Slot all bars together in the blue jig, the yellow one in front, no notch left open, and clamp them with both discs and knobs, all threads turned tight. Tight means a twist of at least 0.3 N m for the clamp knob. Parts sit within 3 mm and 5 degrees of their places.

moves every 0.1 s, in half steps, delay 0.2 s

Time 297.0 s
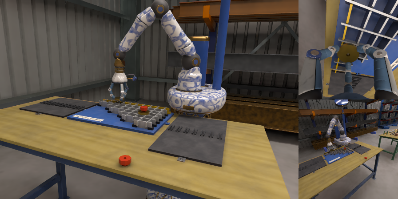C513 R455565548500600500440500420050t500466646i527516646m470517646e510442540

R502512501
R500510500
R500508500
R500506500
hold
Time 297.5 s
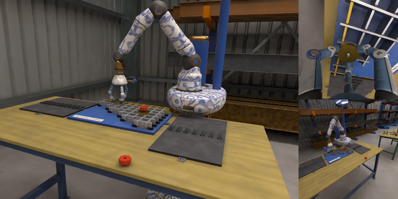C513 R455569548500600500440500420050t500466646i527516646m470517646e508444540

hold
Rt500509498i487495496m515493495
hold
hold
R500500500t500504499i493497498m508496498
R500498500t500500499i499500500m500499500
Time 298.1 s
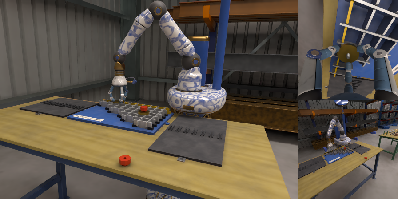C513 R455569548500600500440500420051t500467646i528516646m471518646e507444540

Rt500499500i501500500m499500500
Rt500498500i501501500m498501500
Rt500498500i502501500
R502496501t500497500i502502500m498501500
R502488501t500495500i505503500m496502500
R500482500i505503500
R500480500
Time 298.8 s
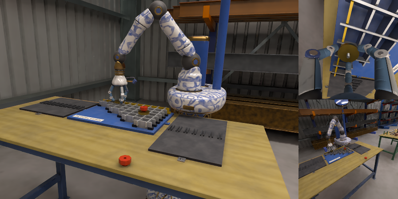C513 R455568549500600500440500420057t500463646i530518646m468519646e508444540

R500482500498500499500
R501488498
R500496500500500500500i501500500
hold
hold
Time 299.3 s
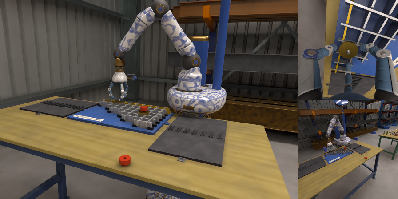C513 R455564548500600499440499420065t500459646i535521646m465521646e510442540

R500488500t500502500i498499500m502498500
R501476498t500508500i493496500m507496500
R501462496t500512500i490494500m510494500
R500452493500496500500t500512500i490494500m510494500
R502454477497492500500t500512500i490494500m510494500
R506466452496488502500t500511500i490494500m510494500
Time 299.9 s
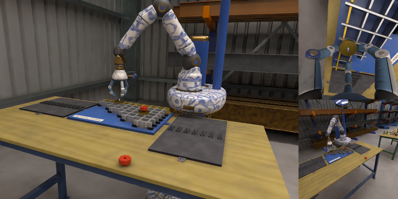C513 R455559548500600499440499420053t500466646i530518646m470518646e513439540

R509480424495482504500t500504499i495497498m505497498
R512492404495478504500t500514494i482490491m518490491
R514500388492476504500t500502500i497498500m503499500
R516504379491474506500t500509497i490494496m510494496
R517504378492474507500t500495504i507504505m493504505
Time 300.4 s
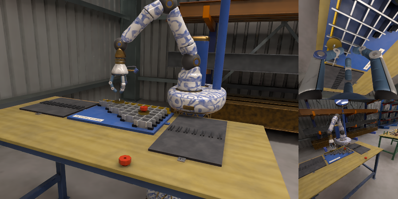C513 R458552532498600496452495412023t500480645i517510644m483510644e521435538

R517504378492474507500t500502499i497498499m503498499
R515504376492474507500t500495503i506503504m494503504
R514506378492472507500t500497501i503502502m497502502
R514504378492472507500
R515504376493474510500
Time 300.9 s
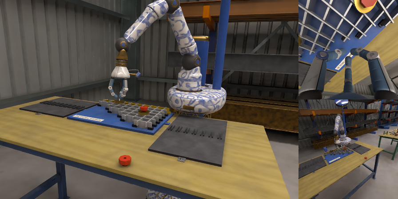C513 R462553499494599488475487404014t500484645i513507645m487508645e523437530

R517504378493474510500
R517506378493474510500
R514506378493474510500
R515504376493474510500
R515504376493474510500e505536444
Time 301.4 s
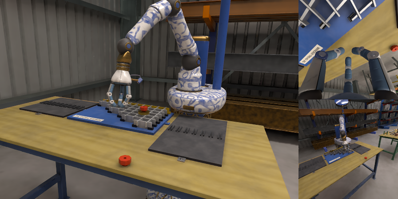C513 R467554462490598480504481402022t500481646i516510647m484510647e522444515

R515506376493474512500e507542440
R515506376493474512500
R514504378493474512500
R514504378495476514500
R515506376495476514500
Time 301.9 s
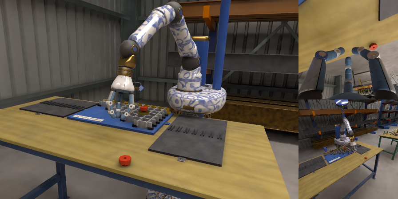C513 R472556431487596473527478406022t500481646i516510647m483510647e523453502

R514510381495476514500
R511516388495476514500
R510530407496480512500
R506542432496484509500
R503548460495490506500
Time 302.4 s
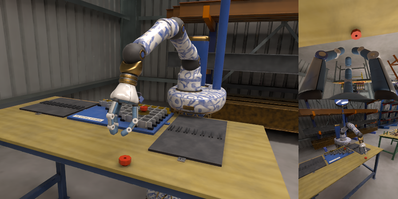C513 R476558398483593467550479416022t500481646i516510647m483510647e524474487

R499546482
R496534495
R497518500
R499508502
hold
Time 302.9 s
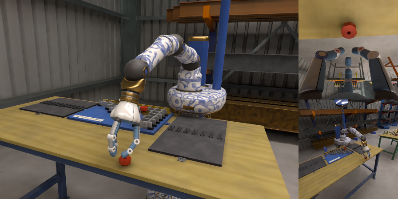C513 R477569388482591464557480421022t500481646i516510647m483510647e524489481

hold
hold
hold
R502512501
R503526502
R503530502
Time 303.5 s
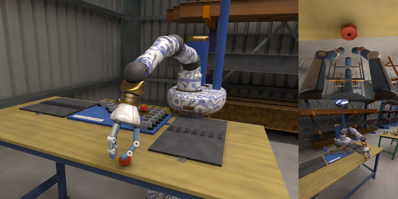C513 R477570388482591463557479421022t500481646i516510647m483510647e524489481

R503530502
R503526502
R502520501500502500500
R503514502
R504508505
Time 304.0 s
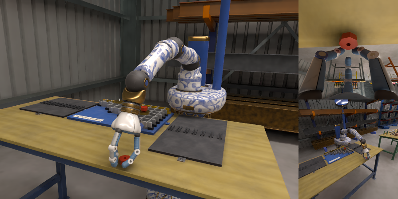C513 R478578388482591463557479421022t500481646i516510647m483510647e524492480

R504502508
R504502511
R506502515i501500500
R508500519t500499501
R510500523
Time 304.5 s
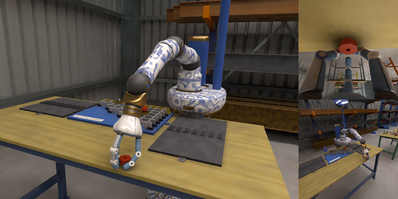C513 R479580390482591463557479420022t500481646i516510647m483510647e524491480

R514502525t500498501
R516502529
R514502531i501499500
R514500531t500497501i502499500
R516502529
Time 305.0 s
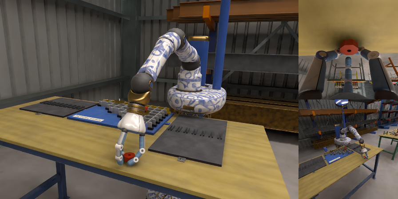C513 R482580396481591463557479420022t500482646i516510646m483510647e525482482

R516502529t500497501
R512502527
R508502516
hold
hold
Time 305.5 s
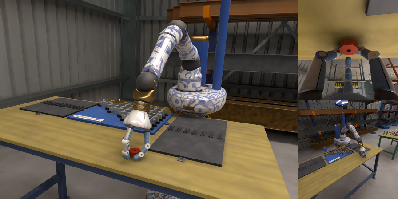C513 R486580404481591463557479420022t500481646i517510646m483510647e527473485

R500502500
Rt500494502i503501501m497501500
R498500499t500487501i509504501m492504500
R498500496t500479501i516508501m488507500
R496498495t500477500i518510500m489507500
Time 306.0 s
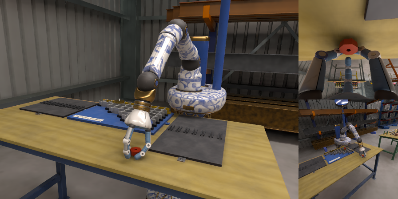C513 R486580405481591463557480420024t500480646i518510646m482510647e527473486

R498496496t500481499i516509499
R498492499t500487499i512507499m496502500
R498482499t500495499i502502499m500500499
R498462499t500515498i482491496m513492495
R500450500502496501500t500530494i466481488m527484487
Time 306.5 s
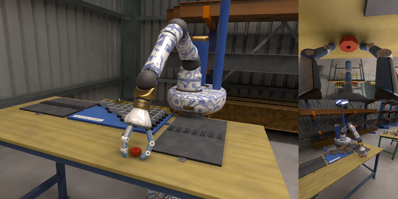C513 R486578404482591464557480420065t500454646i537521646m470517647e527473486

R502458504513482502500t500502501i500500501m497502501
R504474508524466501500t500496502i507504503
R505490514533454500500t500492504i514508507m484509507e486522495
R507496518536446499500t500499501i506504502m491505502
R510498517534444498500
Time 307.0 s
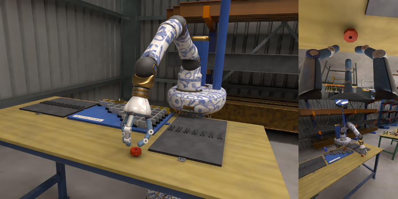C513 R487568406488596475574492433050t500464646i528516646m473516646e526470487

R508500516529448494500m498501500
R505502514525456494500
R506504509520464493500
R505510506514476495500
R504516505507486498500
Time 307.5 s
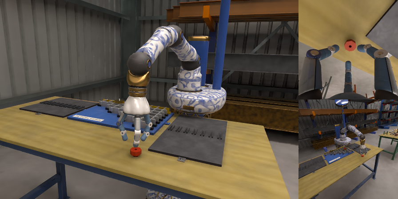C513 R489568411497600495595501469053t500465646i530518646m470517646e522479485

R502518504
R500514500
R500510500
hold
hold
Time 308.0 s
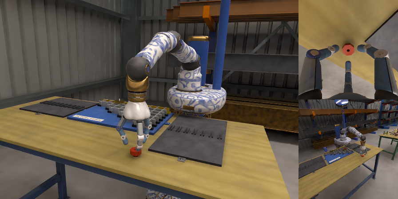C513 R489573411500600500598500478053t500465646i530518646m470517646e521486483

R500500500
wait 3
R500504500501512498500
R500510497502524497500
R500514497501524498500
R500518500500516500500
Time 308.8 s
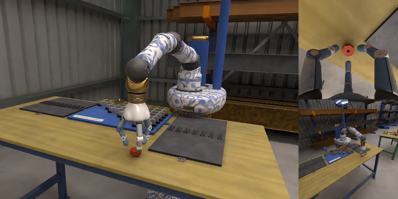C513 R490573412500600501596500472053t500465646i530518646m470517646e521487483

R502516501
R500514500
R500512500
R500508500
R500504500
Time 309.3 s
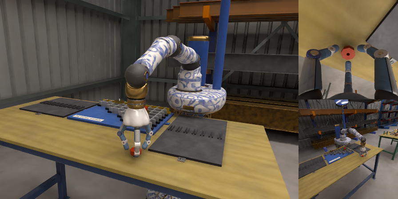C513 R490578411501600501593500463053t500465646i530518646m470517646e521491481

hold
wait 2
Rt500505500i496497500m504498500
hold
Rm504498500
Rt500505500i496498500m504498500
